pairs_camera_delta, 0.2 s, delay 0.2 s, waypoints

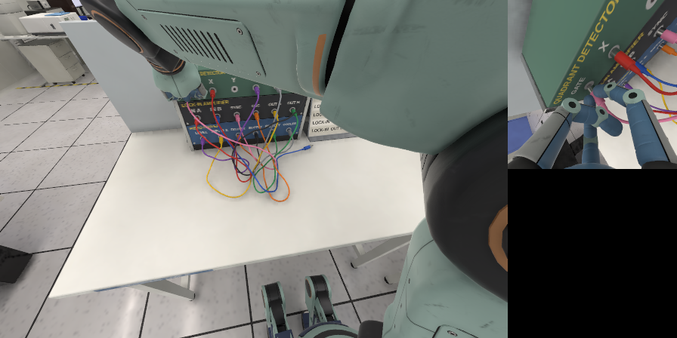R -169 -199 435, -15 -7 99, 15 98 9, 17, tips 0 28 101, 9 5 143, -11 2 145. Base. Head -9 49. Camera 1276, 0 -66 -75

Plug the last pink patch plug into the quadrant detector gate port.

position x=+0 y=-3 z=+3 rotation rx=-0.1 ry=-0.2 rz=+0.1 grip=-15 thumb thumb_x=+0 thumb_y=+0 thumb_z=+0 index index_x=-12 index_y=-6 index_z=-8 middle middle_x=+10 middle_y=-1 middle_z=-4 | base forward=+0 left=+1 turn_left=+0.0 | head pan=-0.2 tilt=+0.0
